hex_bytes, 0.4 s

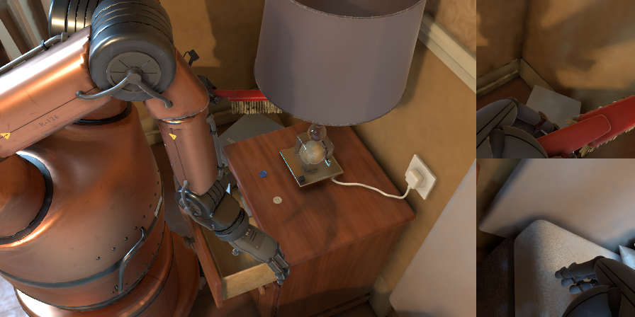R 45 818 417, 0 100 0, 92 0 -40, 81, tips 13 -10 103, 18 89 104, 3 90 105, -11 90 102. L -53 949 1007, 75 50 -43, -14 -51 -85, 4, tips 13 -28 103, 15 -51 105, 4 -39 103, -10 -42 102. Camera 1550, 0 77 63, 100 0 0

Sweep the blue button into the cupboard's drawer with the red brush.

80080080080080080000080080080080080080080080080080080080090695B7595655FE9D1FFF800800800800800800800800800800800800
